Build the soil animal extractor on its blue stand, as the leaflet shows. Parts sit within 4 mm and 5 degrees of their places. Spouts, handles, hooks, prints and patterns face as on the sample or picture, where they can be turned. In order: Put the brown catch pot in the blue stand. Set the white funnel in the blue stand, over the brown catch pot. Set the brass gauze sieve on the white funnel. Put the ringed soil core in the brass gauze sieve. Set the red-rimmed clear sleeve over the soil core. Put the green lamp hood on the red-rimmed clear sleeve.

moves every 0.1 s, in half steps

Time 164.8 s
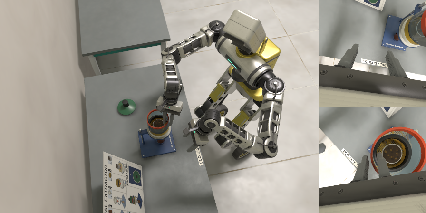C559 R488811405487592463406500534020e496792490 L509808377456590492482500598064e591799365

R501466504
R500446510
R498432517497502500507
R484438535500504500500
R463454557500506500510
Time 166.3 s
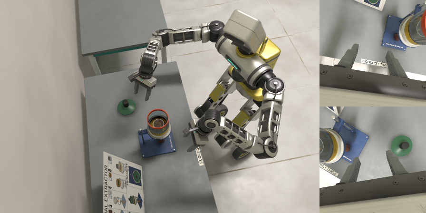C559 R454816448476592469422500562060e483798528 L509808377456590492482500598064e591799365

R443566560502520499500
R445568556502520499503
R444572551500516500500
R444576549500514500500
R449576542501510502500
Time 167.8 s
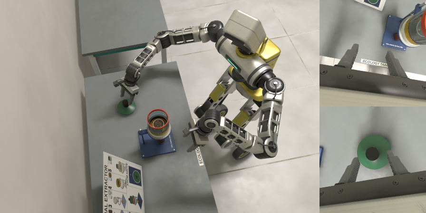C559 R429855466470592475435500576063e486813539 L509808377456590492482500598064e591799365

R489538489
R489536489
R491530492
R495516496
hold
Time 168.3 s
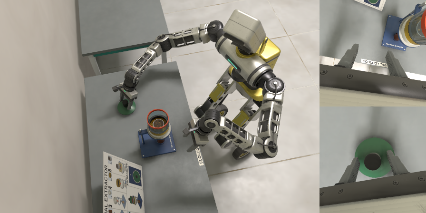C559 R427862464470592475435500576063e486815535 L509808377456590492482500598064e591799365

hold
R500500500500500500460
R500500500500500500460
R500500500500500500460
R500500500500500500490
R500496500500500500490
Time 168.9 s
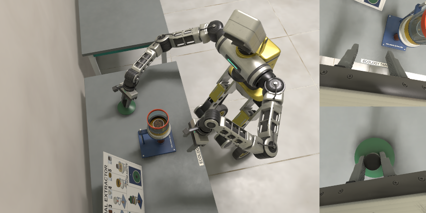C559 R427862464470592475435500576033e486815535 L509808377456590492482500598064e591799365

R500480500500500500490
R502456499
R505430494
R512410486500496500500
R523402477500490500500
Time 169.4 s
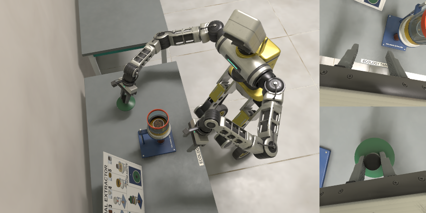C559 R428848462471592475434500575033e485810535 L509808377456590492482500598064e591799365

R529402469500488500500
R535406463500486500500
R539408459500482500500
R542412457500482500500
R543414454500482500500
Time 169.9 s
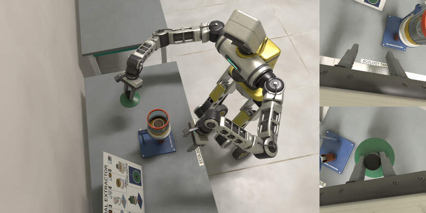C559 R439820451475592470423499564033e483798528 L509808377456590492482500598064e591799365

R546418452499482498500
R547420450497482500500
R548422447498482501500
R551424445500482500500
R555428444500482500500
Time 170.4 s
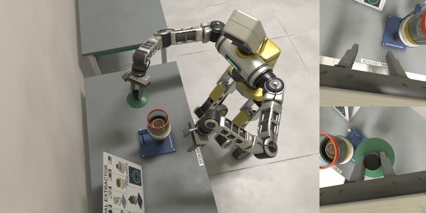C559 R453798437481592466413500549033e485786515 L509808377456590492482500598064e591799365

R559432442500482500500
R559436439500484500500
R561442435500484500500
R564456432498486501500
R565474434498490501500
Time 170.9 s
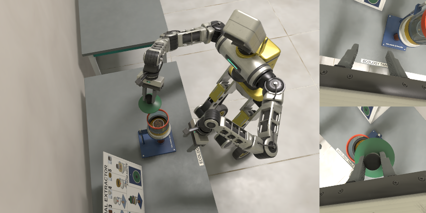C559 R470784419486592463407500536033e494773499 L509808377456590492482500598064e591799365

R554506445500494500500
R538536460
R518546478
R507536492e491532502
R502520499
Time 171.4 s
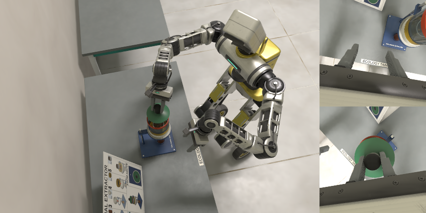C559 R478792412487592463406500534033e496777493 L509808377456590492482500598064e591799365

hold
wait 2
R500498500
R499500496
R498502491500498503500
R497504490
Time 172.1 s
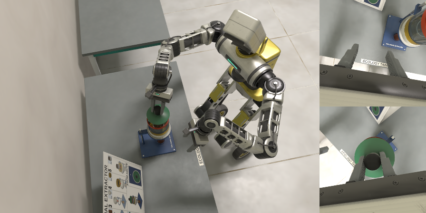C559 R477793410486592463406499533033e496778492 L509808377456590492482500598064e591799365

R495506491
R497506492
R498508494
R500510497
R500510500
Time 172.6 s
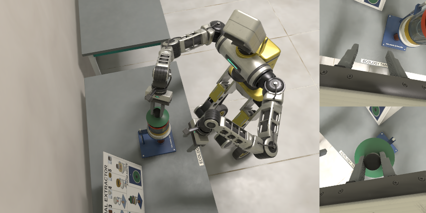C559 R477795409486592463406499533033e497779491 L509808377456590492482500598064e591799365

R500510500
R500510500
R501510502
R501508502
R500504500
